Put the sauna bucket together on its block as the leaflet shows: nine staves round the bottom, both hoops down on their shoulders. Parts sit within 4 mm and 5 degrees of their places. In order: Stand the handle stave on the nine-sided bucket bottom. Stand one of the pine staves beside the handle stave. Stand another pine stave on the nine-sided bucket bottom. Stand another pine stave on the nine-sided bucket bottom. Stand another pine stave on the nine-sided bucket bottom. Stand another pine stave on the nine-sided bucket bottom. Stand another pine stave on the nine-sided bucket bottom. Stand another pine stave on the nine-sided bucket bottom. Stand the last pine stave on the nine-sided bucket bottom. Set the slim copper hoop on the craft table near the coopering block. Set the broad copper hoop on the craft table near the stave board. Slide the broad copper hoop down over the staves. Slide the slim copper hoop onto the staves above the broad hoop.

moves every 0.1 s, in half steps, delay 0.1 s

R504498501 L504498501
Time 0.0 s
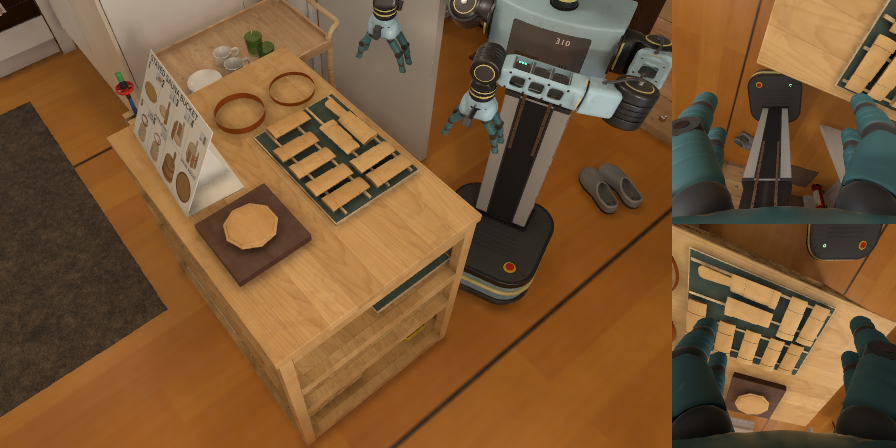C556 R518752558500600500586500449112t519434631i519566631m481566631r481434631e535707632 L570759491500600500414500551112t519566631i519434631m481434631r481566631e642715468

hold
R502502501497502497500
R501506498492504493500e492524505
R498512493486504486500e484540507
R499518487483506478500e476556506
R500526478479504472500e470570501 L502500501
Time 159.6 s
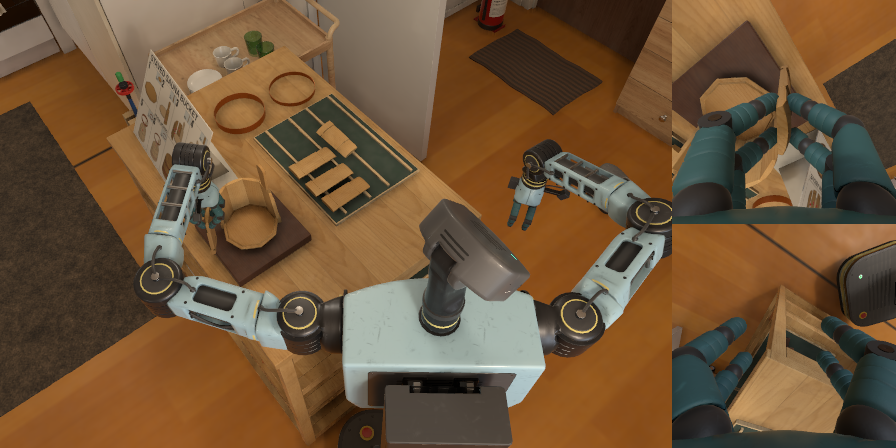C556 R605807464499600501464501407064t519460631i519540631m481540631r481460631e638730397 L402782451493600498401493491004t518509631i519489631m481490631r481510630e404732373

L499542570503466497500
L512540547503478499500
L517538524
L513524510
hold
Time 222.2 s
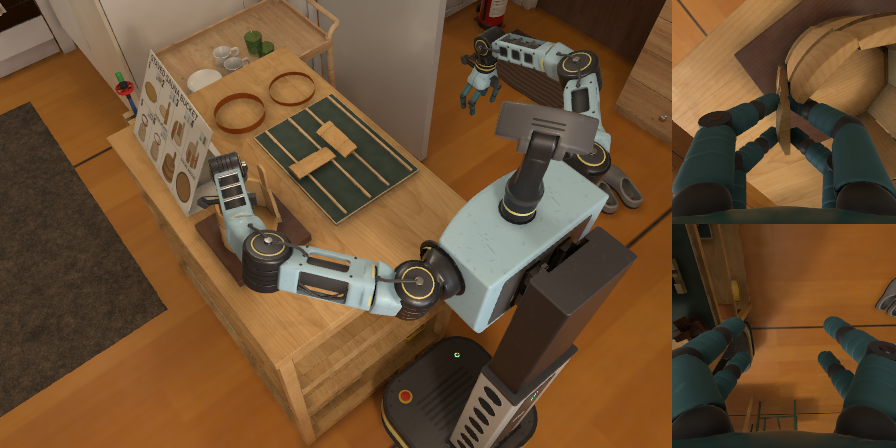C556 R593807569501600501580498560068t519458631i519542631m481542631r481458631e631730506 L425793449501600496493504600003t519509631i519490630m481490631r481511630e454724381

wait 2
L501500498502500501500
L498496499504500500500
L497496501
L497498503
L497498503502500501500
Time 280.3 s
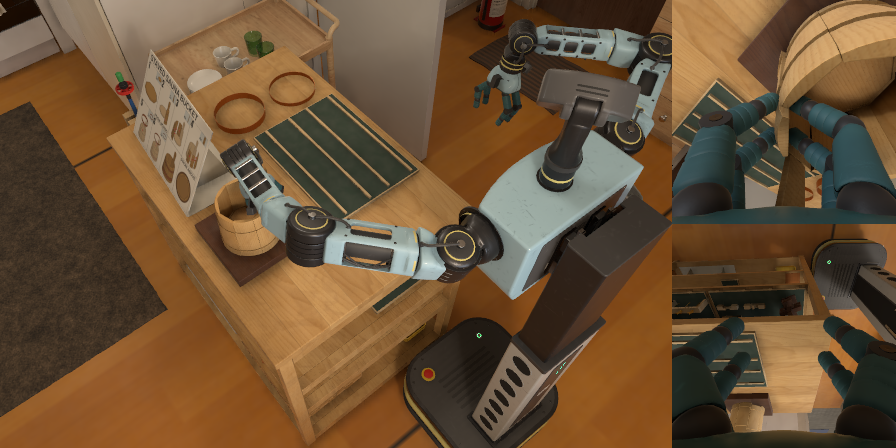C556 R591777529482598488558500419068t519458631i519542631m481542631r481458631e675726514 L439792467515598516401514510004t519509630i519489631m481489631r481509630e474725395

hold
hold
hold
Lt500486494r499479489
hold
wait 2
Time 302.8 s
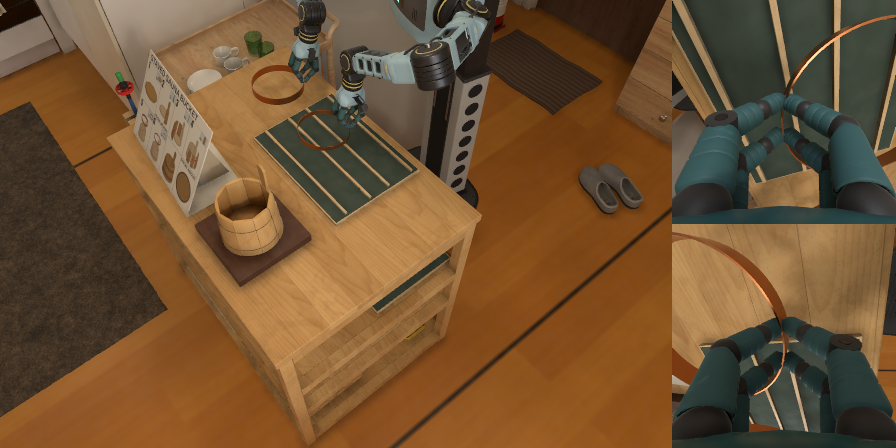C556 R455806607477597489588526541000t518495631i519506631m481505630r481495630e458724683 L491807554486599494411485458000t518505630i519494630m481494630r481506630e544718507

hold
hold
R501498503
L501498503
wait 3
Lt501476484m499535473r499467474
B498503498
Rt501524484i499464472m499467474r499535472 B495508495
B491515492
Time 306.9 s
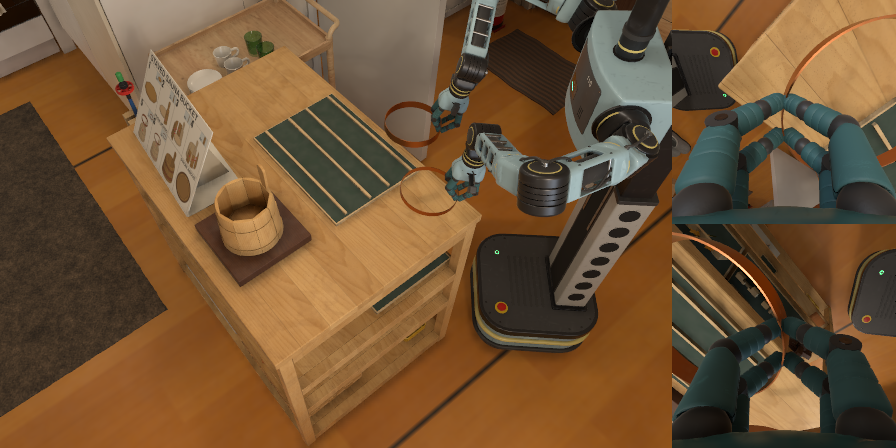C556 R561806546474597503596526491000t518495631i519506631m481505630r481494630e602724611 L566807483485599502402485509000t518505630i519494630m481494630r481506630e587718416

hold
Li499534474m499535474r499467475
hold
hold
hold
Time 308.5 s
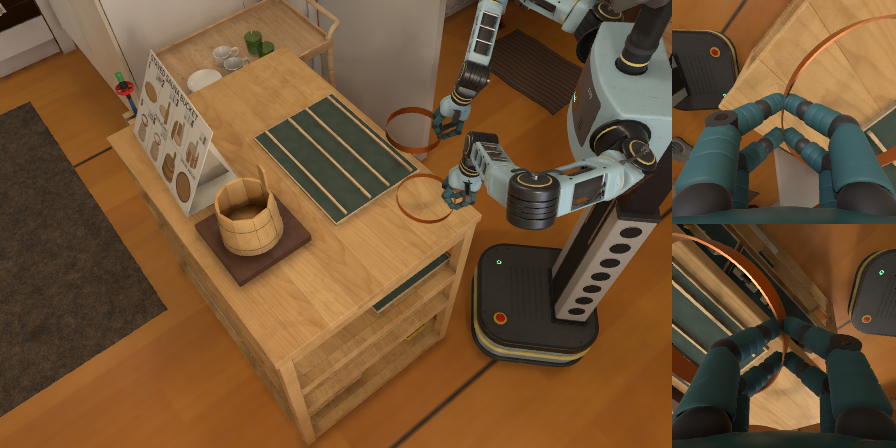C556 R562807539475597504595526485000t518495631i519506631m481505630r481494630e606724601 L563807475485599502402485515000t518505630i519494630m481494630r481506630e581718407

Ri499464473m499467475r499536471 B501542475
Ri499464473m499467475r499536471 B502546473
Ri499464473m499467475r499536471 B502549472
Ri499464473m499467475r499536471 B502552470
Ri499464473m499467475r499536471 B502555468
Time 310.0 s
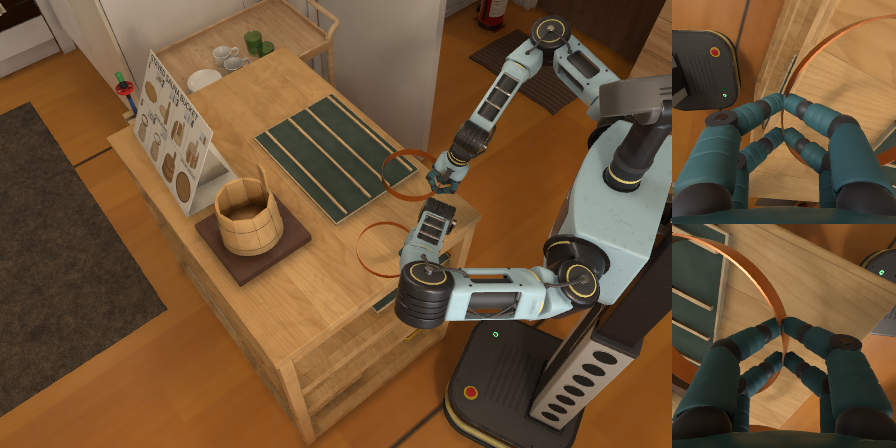C556 R553806487478597513583526451000t518495631i519506631m481505630r481495630e617724531 L531807428487599508414485550000t518505630i519494630m481494630r481506630e524718359

Ri499464473m499467475r499536470 Li499534474m499534474r499467475 B504572458
Ri499464473m499467475r499536470 Li499534474m499534474r499467475 B503572458
Ri499464473m499467475r499536470 Li499534474m499534474r499467475 B503572458
Ri499464473m499467475r499536470 Li499534474m499534474r499467475 B504571458
Ri499464473m499467475r499536470 Li499534474m499534474r499467475 B504570459
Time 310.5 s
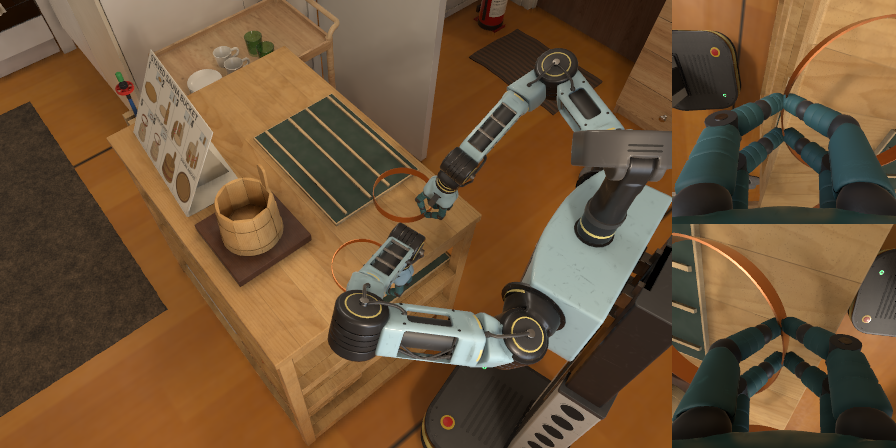C556 R544806467480597516575526439000t518495631i519506631m481505630r481495630e614724501 L513807412488599510423485562000t519505630i519494630m481494630r481506630e496718346

Ri499465473m499467475r499536470 Li499534474m499534474r499467475 B504569460
Ri499465473m499467475r499536470 Li499534474m499534474r499467475 B503567461
Ri499465473m498467475r499536470 Li499534474m499534474r499467475 B503565462
Ri498465473m498467475r499536470 Li499534474m499534474r499467475 B503563463
Ri498465473m498467475r499536470 Li499534474m499534474r499467475 B503561464
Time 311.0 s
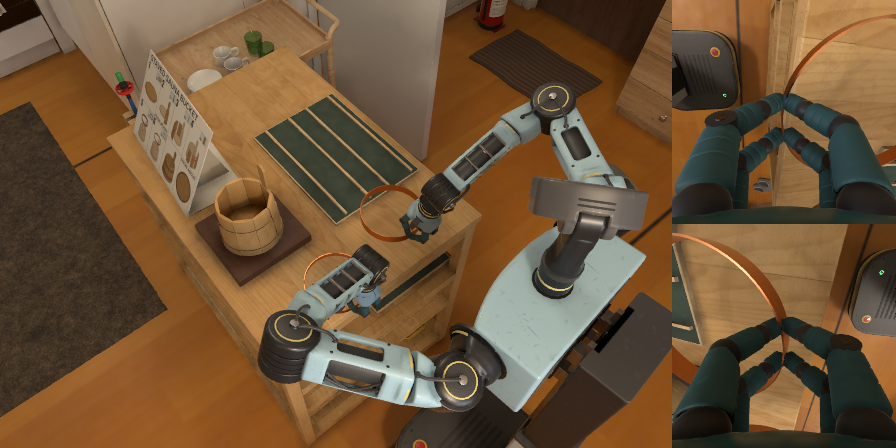C556 R533806451483597519565526429000t518495631i519506631m481505630r481495630e607724474 L494807401490599511433485573000t519505630i519494630m481494630r481506630e467718337

Ri498465473m498467475r499536470 Li499534474m499534474r499467475 B502559466
Ri498465474m498467476r499536470 Li499534474m499534474r499467475 B502556468
Ri498465474m498467476r499536470 Li499534474m499534474r499467475 B502552470
Ri498465474m498467476r499536470 Li499534474m499534474r499467475 B502549471
Ri498465474m498467476r499536470 Li499534474m499534474r499467475 B502545473
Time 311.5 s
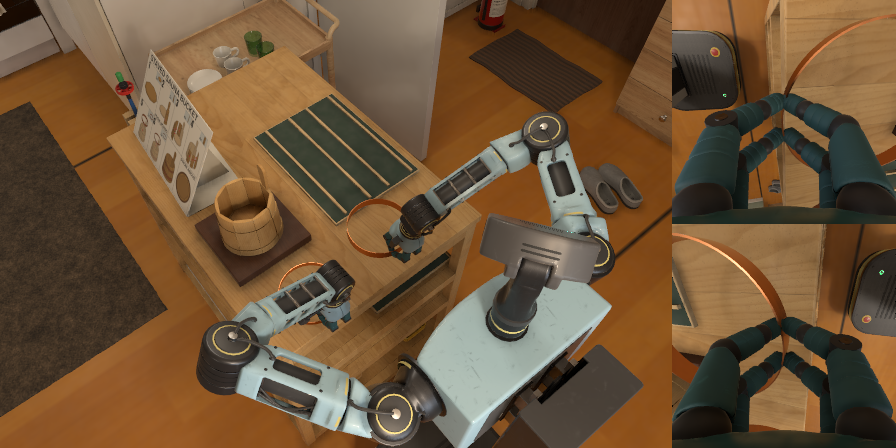C556 R522806438485597521556526421000t518495631i519506631m481505630r481495630e598724451 L477807393491599513442485580000t519505630i519494630m481494630r481506630e442718333

Ri498465474m498467476r499536470 Li499534474m499534474r499467475 B502542476
Ri498465474m498467476r499536470 Li499534474m499534474r499467475 B501538478
Ri498465474m498467476r499536470 Li499534474m499534474r499467475 B501534480
Ri498465474m498467476r499536470 Li499534474m499534474r499467475 B501530483
Ri498465474m498467476r498536470 Li499534474m499534474r499467475 B501526485
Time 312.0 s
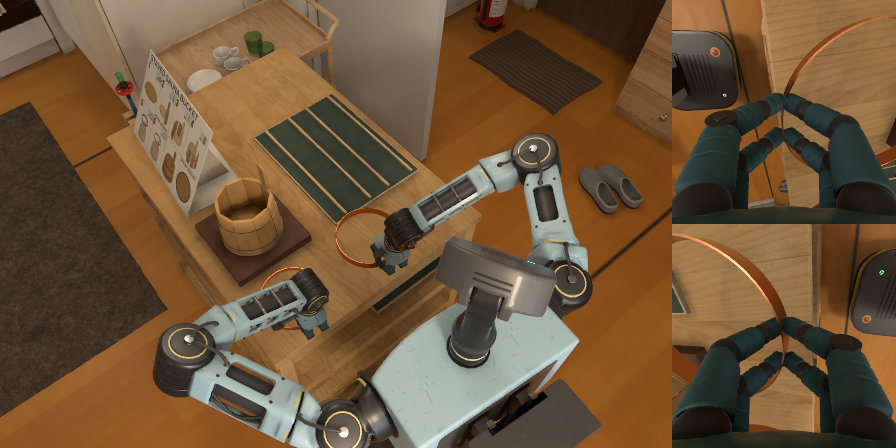C556 R513806430487597522549526417000t518495631i519506631m481505630r481495630e590724436 L465807389493599513449485585000t519505630i519494630m481494630r481506630e425718332

Ri498465474m498467476r498536470 Li499534474m499534474r499467475 B500521488
Ri498465474m498467476r498536470 Li499534474m499534474r499467475 B500516490
Ri498465474m498467476r498536470 Li499534474m499534474r499467475 B500512493
Ri498465474m498467476r498536470 Li499534474m499534474r499467475 B500508495
Rt502524485i498465474m498467476r498536470 Li499534474m499534474r499467475
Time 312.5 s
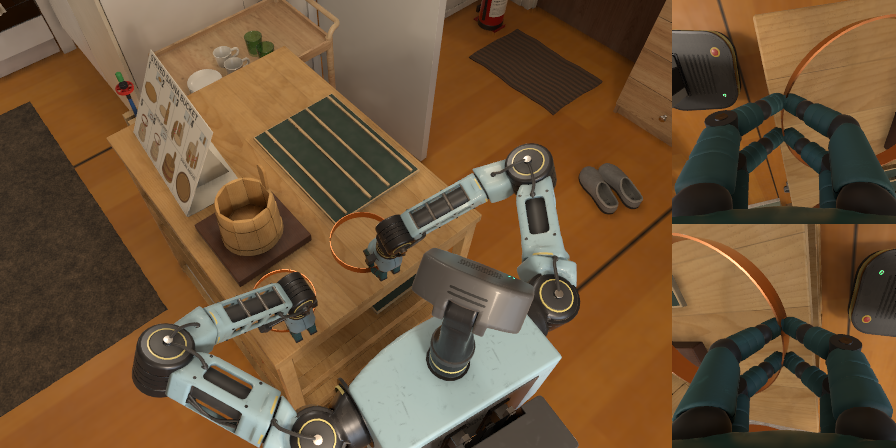C556 R509806426488597523546526415000t518495631i519506631m481505630r481495630e586724429 L460807387493599514452485587000t519505630i519494630m481494630r481506630e416718332

Ri498465474m498467476r498536470 Li499534474m499534474r499467475
Ri498465474m498468476r498536470 Li499534474m499534474r499467475
Ri498465474m498468476r498536470 Li499534474m499534474r499467475
Ri498465474m498468476r498536470 Li499534474m499534474r499467475
Ri498465474m498468476r498536470 Li499534474m499534474r499467475
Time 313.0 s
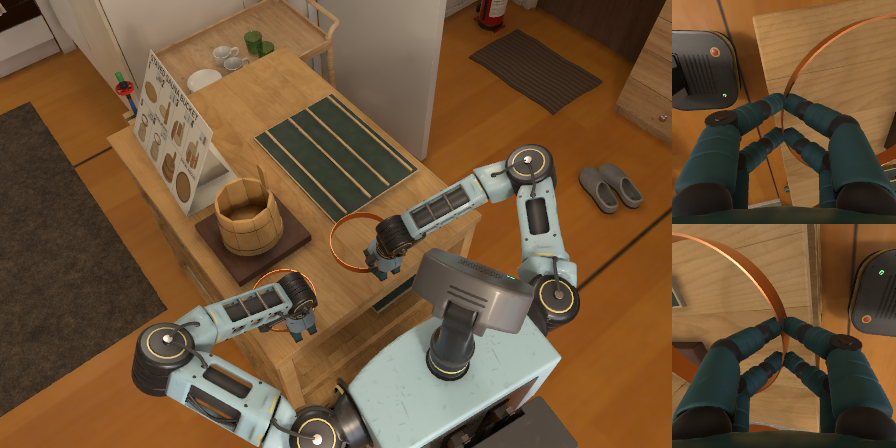C556 R510806426488597523546526415000t519495631i519506631m481505630r481494630e585724429 L460807387493599513453485587000t519505630i519494630m481494630r481506630e415718332

Ri498465474m498468476r498536470 Li499534474m499534474r499467475
Ri498465474m498468476r498536470 Li499534474m499534474r499467475
Ri498465474m498468476r498536470 Li499534474m499534474r499467475
Ri498465474m498468476r498536470 Li499534474m499534474r499467475
Ri498465474m498468475r498536469 Li499534474m499534474r499467475
Ri498465474m498468475r498536469 Li499534474m499534474r499467475
Ri498465474m498468475r498536469 Li499534474m499534474r499467475
Ri498465474m498468476r498536469 Li499534474m499534475r499467475
R501506498i498465474m498468476r498536469 L500504500i499534474m499534475r498467475
R501518503i498465474m498468476r498536469 L499516502i499534474m498534475r498467475
R500536504502502501500i498465474m498468476r498536469 L498532506502502501500i499534474m498534474r498467475
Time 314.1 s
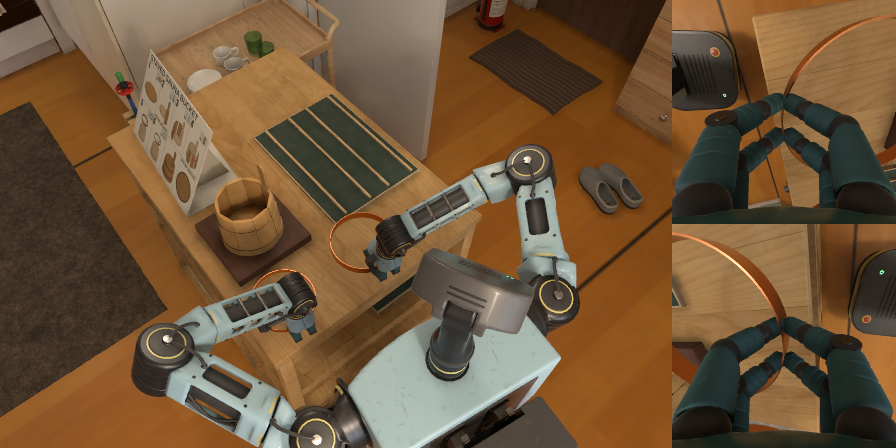C556 R510807426488597523546526415000t519495631i519506631m481505630r481494630e585724429 L459808388493599513453485587000t519505630i519494630m481494630r481506630e415718332

R501554509i498465474m498468476r498536469 L496548511502504501500i498534474m498534474r498467475e502542518
R501564509500504500500i498465474m498468476r498536469 L495560513i498534474m498534475r498467475e501552520
R501568509498504499500i498465474m498468476r499536469 L497564514500504500500i498534474m498534475r498467475e501552520
R500562506494502498500i498465474m498468476r499536469 L496562509498502499500i498534474m498534475r498467475e508546524
R501556503491500496500i498465474m498468476r499536469 L498558506496502499500i498534474m498534475r498467475e508536523
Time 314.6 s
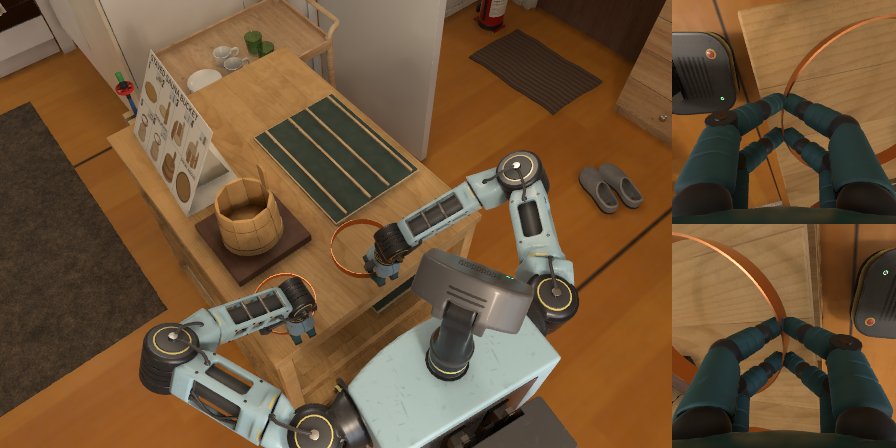C556 R509818428489597522544525414000t519495631i519506631m481505630r481494630e583729429 L459818390493599513454485588000t519505630i519494630m481494630r481506630e415724335

R501544503486500492500i498465474m498468476r499536469 L499550502494500498500i498534474m498534475r498467475
R499532502478500489500i498465474m498468476r499536469 L500538500490500494500i498534474m498534475r498467475
R497520501473500487500i498465474m498468476r499536469 L500526500486500492500i498534474m498534475r498467475
R497512501471500487500i498465475m498468476r499536469 L499518502482500491500i498534474m498534475r498467475
R498506499476500491500i498465474m498468476r499536469 L500512500484500492500i498534474m498534475r498467475
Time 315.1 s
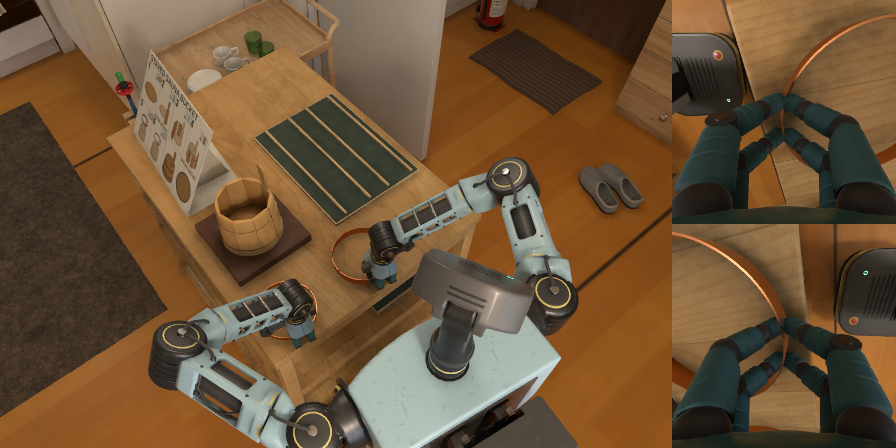C556 R509826429496600509546510412000t519495631i519506631m481505630r481495630e579734429 L458827391497600506454493589000t519505630i519494630m481494630r481506630e417730339

R500502500485500494500t501524485i498465474m498468476r499536469 Li498534474m498534475r498467475
Ri498465474m498467475r499536469 Li498534474m498534475r498467475
Ri498465474m498467475r499536469 Li498534474m498534474r498467475
Ri498465474m498467475r499536470 Li498534474m498534475r498467475
Ri498465474m498467475r499536470 Li498534474m498534475r498467475
Ri498465474m498467475r499536470 Li498534474m498534475r498467475
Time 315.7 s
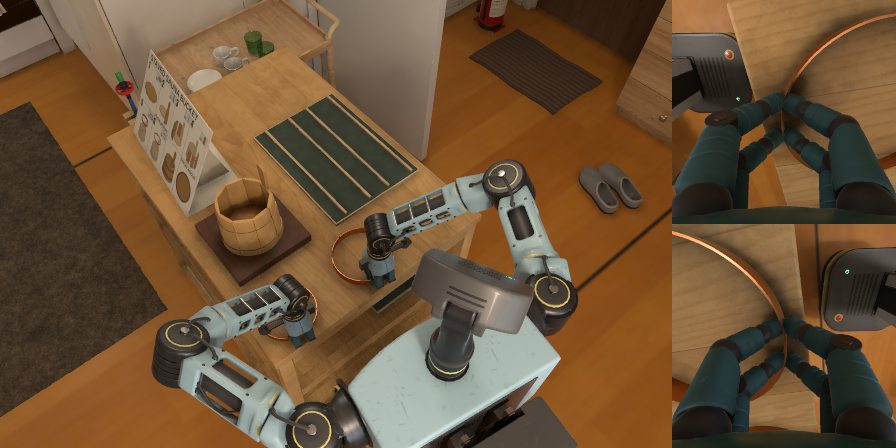C556 R509827429500600501546501411000t519495630i519506631m481506630r481495630e577736429 L458828391500600501454499589000t519505630i519494630m481494630r481506630e417732340

Rt501513493i499480489m499481489r499521487 L501498498498500499500t501486492i499519489m499519489r499481489
R501496498t500499500i500499500m500499500r500500499 L501496498t500501500i500501500m500500499r500501500
R501494498t500498500i500502500m500502500r500498500 L503494499t500502500i500498500m500498500r500502500
R501492498t500496500i500504500m500504500r500496500 L503490499t500504500i500496500m500496500r500504500
R501482498t500490500i500510499m500511500r500490500 L503480499t500510500i500490500m500490500r500510500
R501470498t500477500i500524499m500525500r500475500 L501462498t500524500i500475499m500476500r500525500
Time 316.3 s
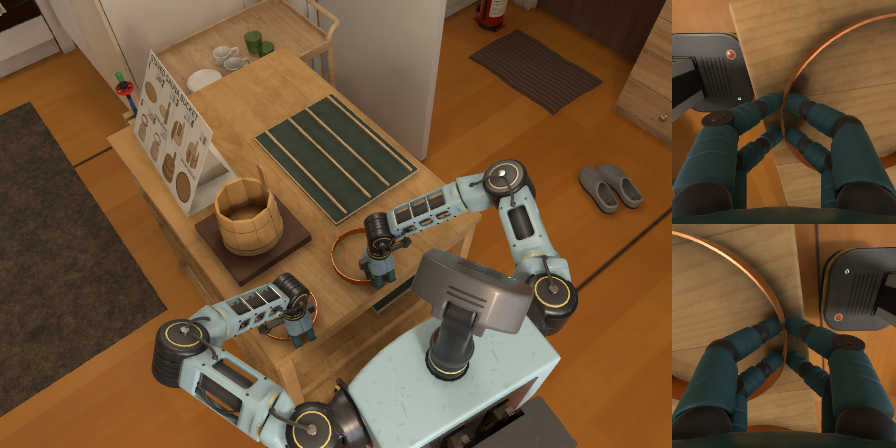C556 R509826429499600500546501411002t519491631i519509631m481509630r481491630e577736429 L458827391500600500454500589002t518509630i519490631m481491631r481510631e417732340

R504456501t500468500i500532499m500533500r500468500 L505446508t500533500i500468500m500468500r500532500
R507446509t500469500i500532500m500531500r500468500 L513438528501500496500t500531500i500469500m500468500r500531500
R515442527497500503500i500521500r500479500 L525440557502500494500t500519500m500479500
R529446552495500507500 L537446587504500491500e533488547
R539450575494500510500 L548452609506500490500
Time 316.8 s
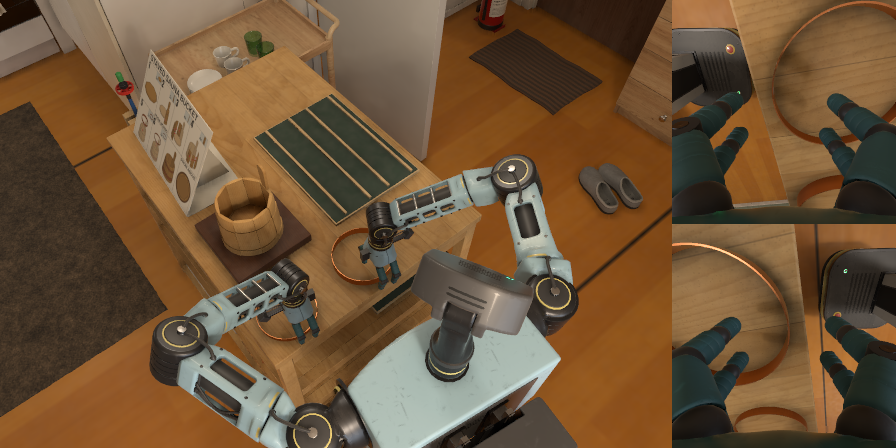C556 R510817431499600500546500411076t519453631i519545631m481545631r481455631e580732429 L460817396502600501454500589075t518546631i519455631m481455631r481545631e418728340

R548456592493500512500 L554456622507500488500
R552458597493500512500 L557458625507500488500
R554460600492500514500 L557456625508500486500
R550476592492500516500 L554472620508500484500
R541504578492500516500 L547498611510500485500
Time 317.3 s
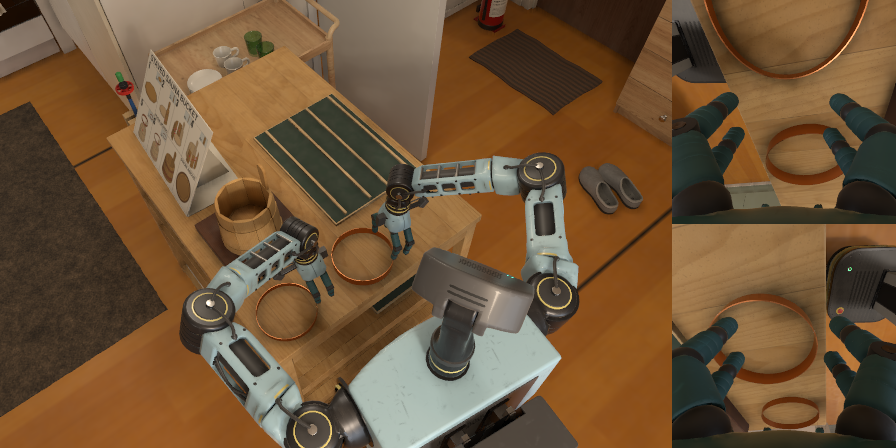C556 R519809450490599494546500411080t519452631i519548631m481548631r481452631e592730428 L470809421510599504454501589079t518547631i519452631m481453631r481548631e428729354

R530528555494500515500 L537524587510500485500
R517538532496500511500e499518502 L522540554
R508532512e496512500 L510538525507498492500
R502518501 L502526505
hold
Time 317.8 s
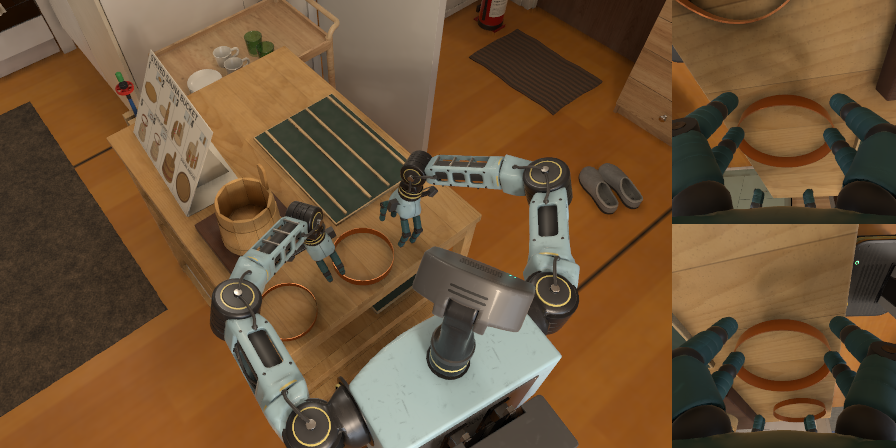C556 R523814459482598490546499411080t519452631i519548631m481548631r481452631e596734428 L476813435518598508454502589079t518547631i519452631m481453631r481548631e438736362

L499504497
R501500498
hold
hold
hold
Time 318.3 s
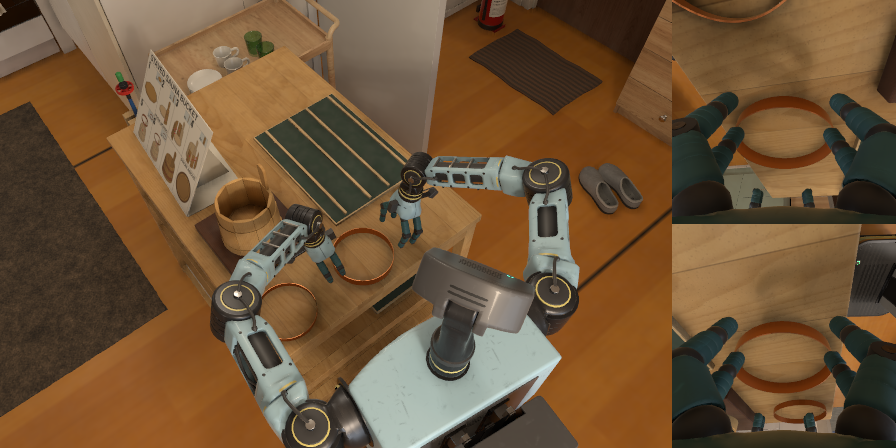C556 R524814459482598490546500411080t519452631i519548631m481548631r481452631e596734428 L476814435519598509454501589079t518547631i519452631m481453631r481548631e438737362

hold
R498498495 L498498495
hold
L498498495
R497498497
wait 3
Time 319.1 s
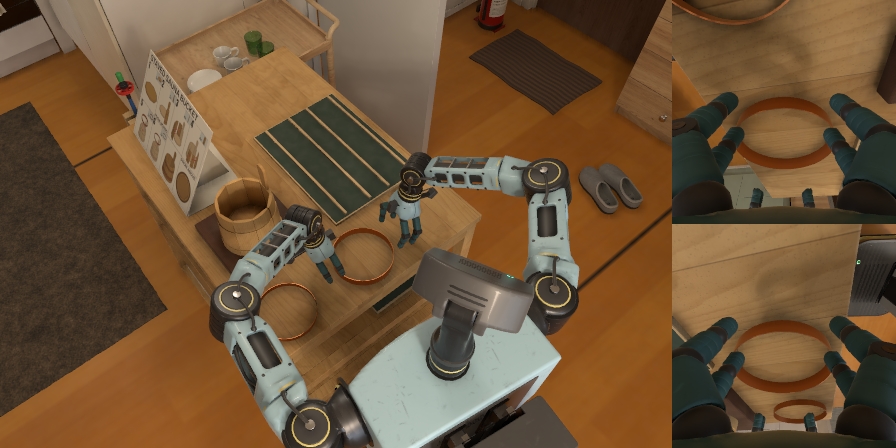C556 R523814459482598490546500411080t519452631i519548631m481548631r481452631e596734428 L476814435519598509454501589079t518547631i519452631m481453631r481548631e438737362

R501510498 L499512497
R501524498 L498526499500502500500
R501542498502502501500 L498544499
R501552498 L498552499
R501554498 L499554497502500501500
R499550497 L501550498
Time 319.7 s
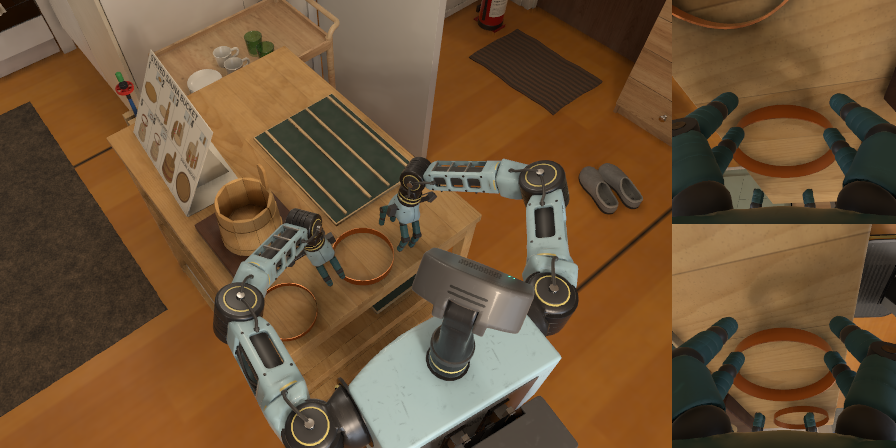C556 R523820459482598490546500411080t519452631i519548631m481548631r481452631e594737428 L476820435519598509455501589079t518547631i519452631m481453631r481548631e439740362

R494536493 L506538500
R487522490 L512522502
R483508489 L516510504
R483502489 L518502505
R487500490 L514500503
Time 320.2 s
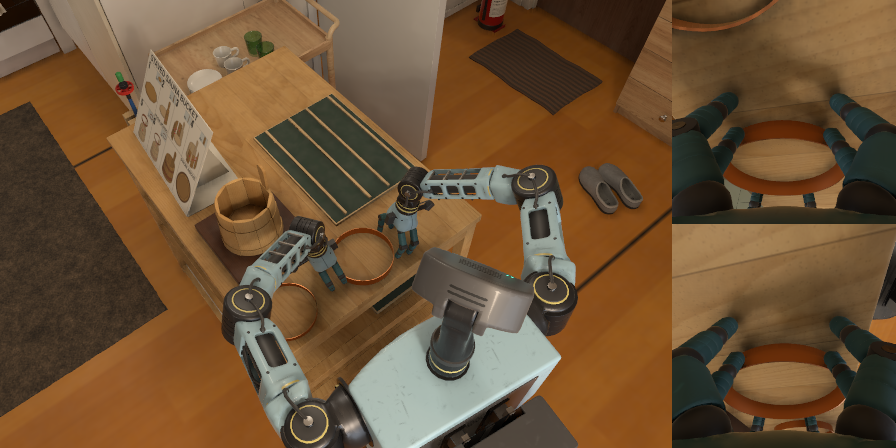C556 R522827458481598491545500411080t519452631i519548631m481548631r481452631e592740428 L477827436519598509455500589079t518547631i519452631m481453631r481548631e442745364

hold
R492498493
hold
Rm500499501r500502500
Lr500498501
R494494493r500503500 L505496498
R492480493m500498501 L505480498r500497501
R490460494 L503460499m500502500
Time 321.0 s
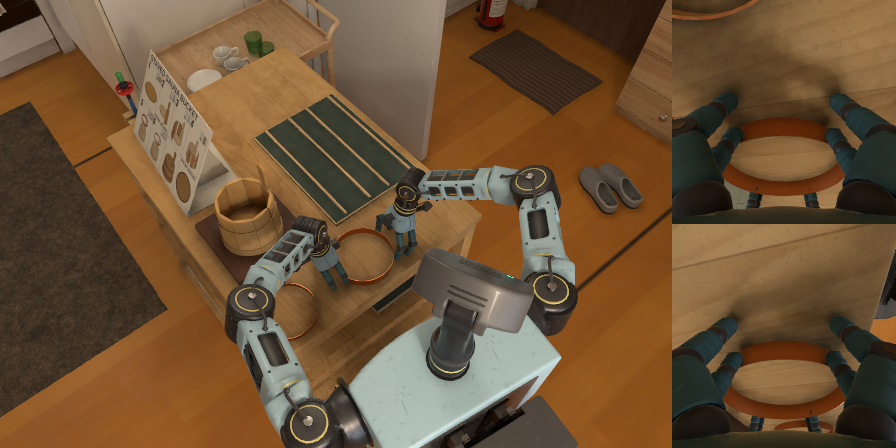C556 R521827458482598491545500411080t519452631i519548631m481550631r481450631e591740428 L478827436518598509455500589079t518547631i519452631m481451631r481550631e443745364

R488430493m500497501 L498428499
R486402492m500496500r500504500 L497402497m500503500r500497500
R484378492 L494380498
R481366493m500496500 L494366498m500504500r500497500
R481360493m500496500r500504501 L493360497r500497500
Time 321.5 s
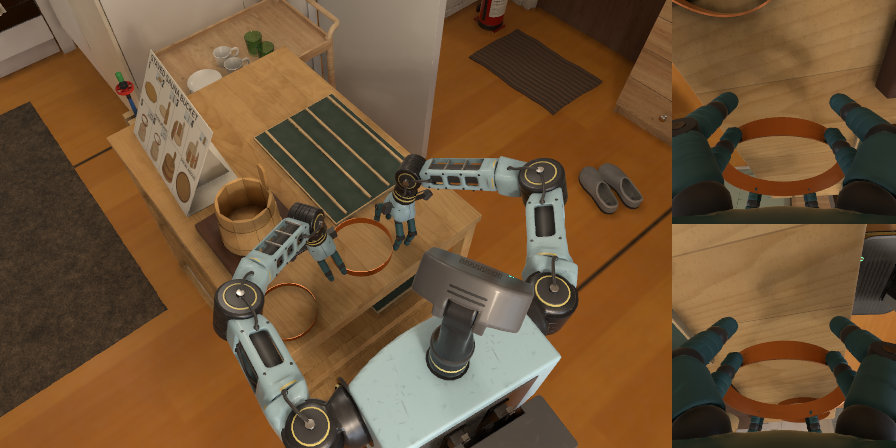C556 R520812458482598491545501411080t519452631i519548631m481550631r481451631e594735428 L477812436518598510455499589079t518547631i519452631m481450631r481549631e439738363

R479358492m500495500r500505501e497444497 L492358499
R475358492e488446498 L486358497m500505501
R469360490e477444498 L481358495r500496500
R459362489r500506501 L471362493e496438488
R451364488m500495501 L462364494500502500500m500505501
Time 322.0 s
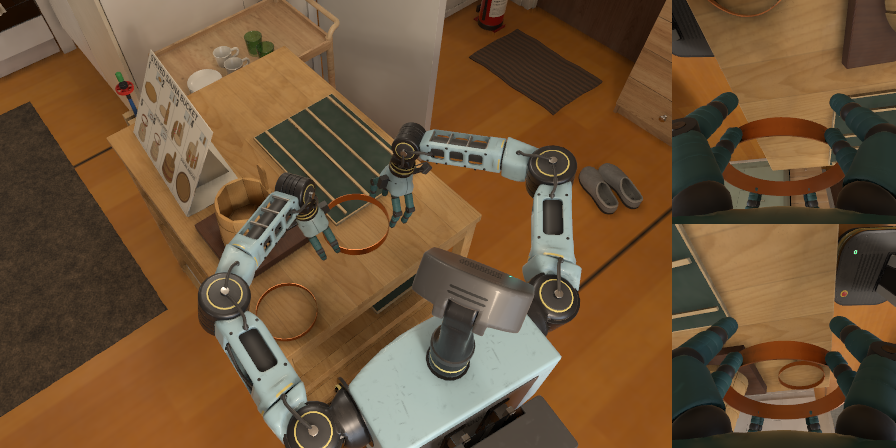C556 R516785458481598491545501411080t519452631i519548631m481549631r481450631e595724427 L473785436518598510455500589079t518547631i519452631m481450631r481549631e436725360

R440368488 L453368495
R434372487500502500500m500494501r500507501 L445370494m500506501
R422378485 L433378491
R412388483 L423388489m500506500r500495501
R400412481 L411412487m500506500
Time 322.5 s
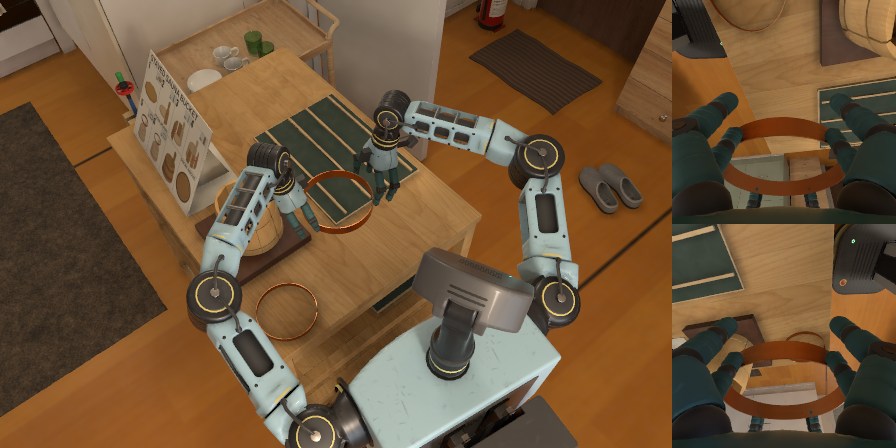C556 R505760456482598491545500410080t519452631i519548631m481549631r481451631e585714426 L462760435518598509456500590079t518547631i519452631m481451631r481549631e434714356

R394434480m500493500r500507500 L406434487m500506500
R406460483499500502500 L416460489501500498500m500506501
R425478484r500508500 L436478493m500507501r500494501
R454490486m500493501 L464490494
R476496491
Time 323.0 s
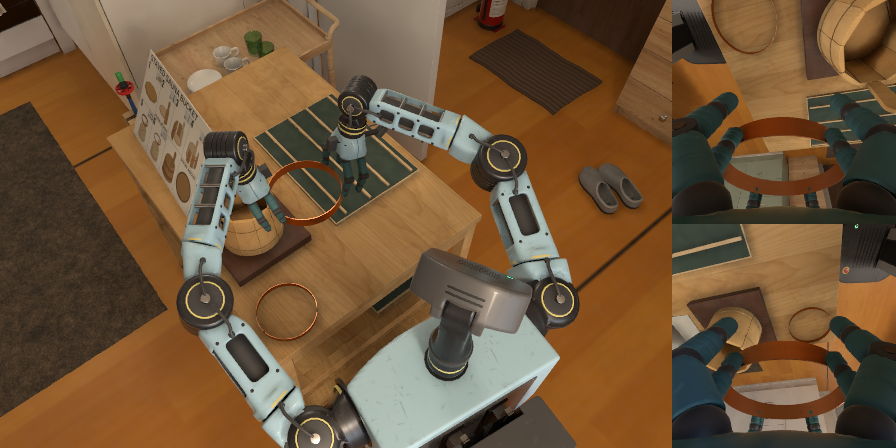C556 R488750454482598491544500410080t519452631i519548631m481549631r481451631e566710424 L445750433519598509456500590079t518547631i519452631m481451631r481549631e432711353

Rm500492501 Lr500494500
Lr500493500
R497498492r500509501 L507498498500500500500
hold
Rm500491501 Lm500508500
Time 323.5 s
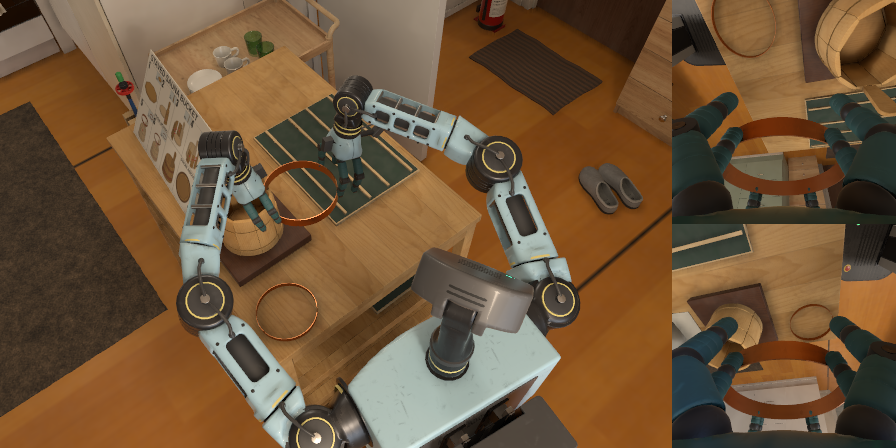C556 R486750454482598491544500410080t519452631i519548631m481549631r481451631e563710423 L443750433518598509456500590079t518547631i519452631m481451631r481549631e432711352

hold
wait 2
B500503497
Rm500491500r500510500 Lm500509501r500492500 B500509492
B500516486
B500523481
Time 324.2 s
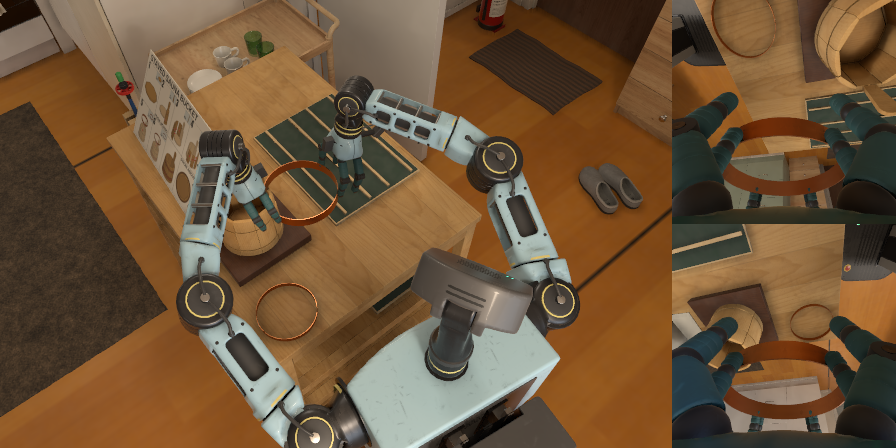C556 R487750454481598491543500410080t519452631i519548631m481549631r481451631e563710422 L443750433518598509457500590079t518547631i519452631m481451631r481549631e431711353

Rr500510501 Lr500492501 B500530475
Rm500490501r500511501 B501536470
B501541465
Lm500510501 B501546460
B502551456
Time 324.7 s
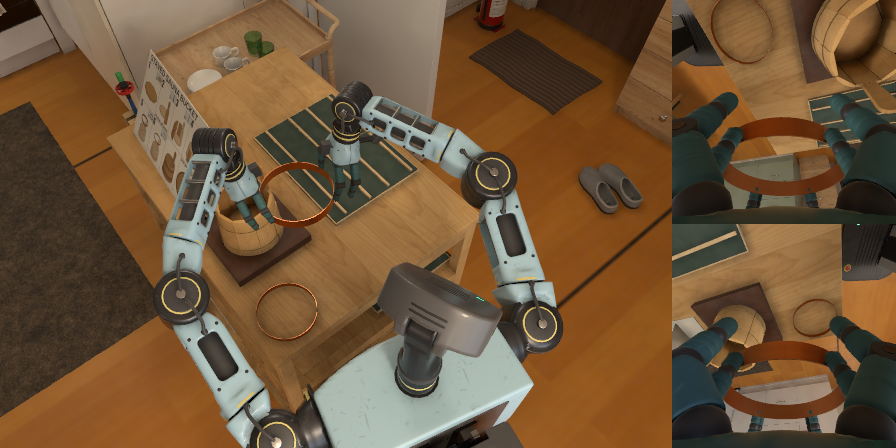C556 R485750451481598493535500406080t519452631i519548631m481549631r481451631e558710412 L440750434519598507466500594079t518547631i519452631m481451631r481549631e420711355

B502556453
B502560449
R490498492500500500500m500489501 Lr500491501 B502563446
R492498493r500512501 B503565444
B503567443
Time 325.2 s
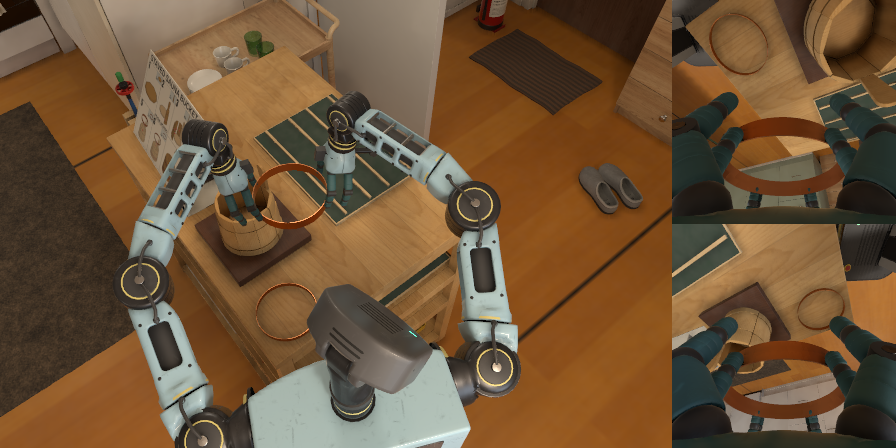C556 R482750446480598497517500401080t519452631i519548631m481549631r481451631e547710394 L435750438520598503483500599079t518547631i519452631m481451631r481549631e401711364

B503569442
Rm500489500r500512500 Lm500510500 B503569441
B504569441
Lm500511500 B503568442
Lr500490500 B503566443
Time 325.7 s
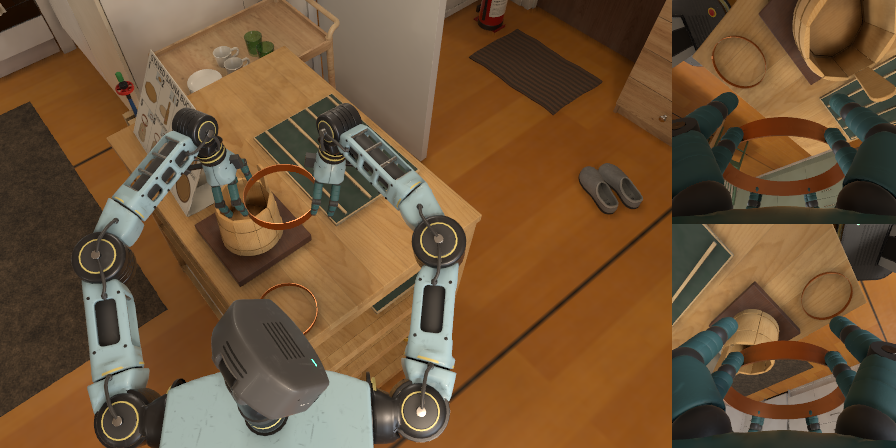C556 R477750440480598501496500400080t519452631i519548631m481549631r481451631e530710377 L429750443520598499504500600079t518547631i519452631m481452631r481549631e381711378

B503564445
Rm500488501 B503562448
Rr500513501 L508498495 B502558451
B502554454
Lm500511501 B501549458
